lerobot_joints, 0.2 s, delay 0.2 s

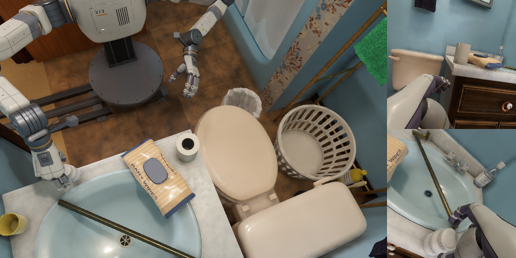R joints 118 43 -104 71 88 -72 33, 691 -315 900, -2 -2 -100, 100 -9 -2, 63, tips 15 8 124, 24 85 125, 6 85 125, -10 41 65, -22 40 59. L joints -5 64 -14 144 9 -34 102, 456 159 748, 43 -73 -53, -89 -25 -38, 96, tips 15 12 123, 21 -105 124, 4 -106 125, -13 -107 122, -28 -104 102. Torso joints 406. Base. Camera 994 -68 1826, -30 19 -94, 37 93 7
{"right_j1.pos": 118.3, "right_j2.pos": 43.0, "right_j3.pos": -104.4, "right_j4.pos": 70.9, "right_j5.pos": 87.6, "right_j6.pos": -71.5, "right_j7.pos": 33.1, "right_grip.pos": 65, "right_thumb_x.pos": 15.0, "right_thumb_y.pos": 7.9, "right_thumb_z.pos": 124.1, "right_index_x.pos": 23.6, "right_index_y.pos": 85.4, "right_index_z.pos": 125.1, "right_middle_x.pos": 5.9, "right_middle_y.pos": 85.5, "right_middle_z.pos": 125.1, "right_ring_x.pos": -9.8, "right_ring_y.pos": 41.2, "right_ring_z.pos": 64.8, "right_little_x.pos": -21.8, "right_little_y.pos": 39.6, "right_little_z.pos": 58.9, "left_j1.pos": -4.5, "left_j2.pos": 63.5, "left_j3.pos": -13.7, "left_j4.pos": 143.7, "left_j5.pos": 8.8, "left_j6.pos": -34.2, "left_j7.pos": 101.8, "left_grip.pos": 100, "left_thumb_x.pos": 14.7, "left_thumb_y.pos": 12.1, "left_thumb_z.pos": 122.7, "left_index_x.pos": 21.4, "left_index_y.pos": -105.5, "left_index_z.pos": 124.0, "left_middle_x.pos": 3.9, "left_middle_y.pos": -106.0, "left_middle_z.pos": 125.2, "left_ring_x.pos": -12.6, "left_ring_y.pos": -107.3, "left_ring_z.pos": 121.6, "left_little_x.pos": -28.2, "left_little_y.pos": -104.5, "left_little_z.pos": 102.2, "t1.pos": 406.4, "forward.pos": 0.0, "left.pos": 0.0, "turn_left.pos": 0.0}

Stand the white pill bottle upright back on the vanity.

{"right_j1.pos": 123.4, "right_j2.pos": 42.9, "right_j3.pos": -104.1, "right_j4.pos": 71.7, "right_j5.pos": 89.8, "right_j6.pos": -76.3, "right_j7.pos": 33.0, "right_grip.pos": 65, "right_thumb_x.pos": 15.1, "right_thumb_y.pos": 8.2, "right_thumb_z.pos": 124.1, "right_index_x.pos": 23.5, "right_index_y.pos": 85.3, "right_index_z.pos": 124.9, "right_middle_x.pos": 5.7, "right_middle_y.pos": 85.9, "right_middle_z.pos": 124.9, "right_ring_x.pos": -9.7, "right_ring_y.pos": 40.5, "right_ring_z.pos": 66.3, "right_little_x.pos": -20.9, "right_little_y.pos": 38.6, "right_little_z.pos": 60.0, "left_j1.pos": -4.5, "left_j2.pos": 63.5, "left_j3.pos": -13.7, "left_j4.pos": 143.7, "left_j5.pos": 8.8, "left_j6.pos": -34.2, "left_j7.pos": 101.9, "left_grip.pos": 100, "left_thumb_x.pos": 14.8, "left_thumb_y.pos": 12.2, "left_thumb_z.pos": 122.7, "left_index_x.pos": 21.4, "left_index_y.pos": -105.5, "left_index_z.pos": 124.0, "left_middle_x.pos": 3.8, "left_middle_y.pos": -106.1, "left_middle_z.pos": 125.1, "left_ring_x.pos": -12.5, "left_ring_y.pos": -107.2, "left_ring_z.pos": 121.6, "left_little_x.pos": -28.6, "left_little_y.pos": -104.9, "left_little_z.pos": 102.5, "t1.pos": 406.2, "forward.pos": 0.0, "left.pos": 0.0, "turn_left.pos": 0.0}
